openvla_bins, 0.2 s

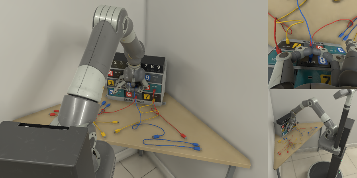R 4 10 1410, 0 70 71, -99 -10 10, 0, tips 0 -11 159, 30 110 168, 0 7 161, -30 110 168. Base. Camera 955, -1 -81 -59

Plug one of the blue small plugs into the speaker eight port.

128 128 128 128 128 128 0 128 125 130 128 130 126 128 133 131 128 131 127 128 128 128
